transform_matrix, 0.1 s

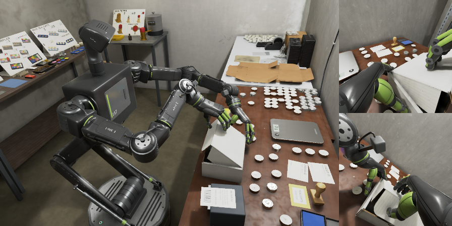R 537 76 151, 20 1 -98, 98 8 20, 52, tips 15 13 124, 21 79 125, 4 80 125, -13 80 122, -28 82 109. L 607 136 61, -16 -60 -79, -97 26 1, 96, tips 15 12 123, 21 -107 124, 4 -106 125, -13 -107 121, -28 -104 102. Base. Camera 724 -755 761, -38 76 -54, 91 40 -8
right matrix: -0.082 0.976 0.203 0.537 0.997 0.081 0.014 0.076 -0.002 0.204 -0.979 0.151; gripper: 0.052; thumb: 0.015 0.013 0.124; index: 0.021 0.079 0.125; middle: 0.004 0.080 0.125; ring: -0.013 0.080 0.122; little: -0.028 0.082 0.109
left matrix: -0.198 -0.966 -0.164 0.607 -0.761 0.257 -0.595 0.136 0.618 0.007 -0.786 0.061; gripper: 0.096; thumb: 0.015 0.012 0.123; index: 0.021 -0.107 0.124; middle: 0.004 -0.106 0.125; ring: -0.013 -0.107 0.121; little: -0.028 -0.104 0.102
base: 0.000 0.000 0.000

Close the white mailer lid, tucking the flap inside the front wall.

right matrix: -0.082 0.974 0.212 0.544 0.997 0.080 0.018 0.077 0.000 0.213 -0.977 0.133; gripper: 0.051; thumb: 0.015 0.014 0.125; ring: -0.013 0.079 0.122
left matrix: -0.198 -0.966 -0.166 0.607 -0.761 0.258 -0.595 0.136 0.618 0.008 -0.786 0.061; thumb: 0.015 0.013 0.123; index: 0.021 -0.106 0.124
